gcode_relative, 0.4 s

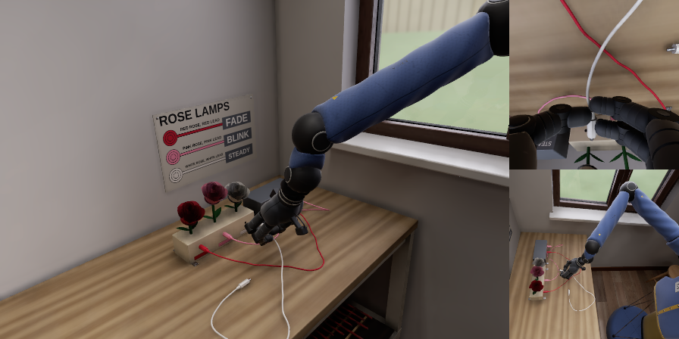R 834 -116 71, 54 8 -84, -11 99 3, 0, tips 0 -14 159, 15 4 160, -15 12 160. Base. Camera 126 243 583, 84 -40 -37, -45 -89 -6

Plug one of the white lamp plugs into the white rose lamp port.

G91 G1 X45.6 Y-14.0 Z-22.8 A-4.8 B22.1 C9.1 S0.0
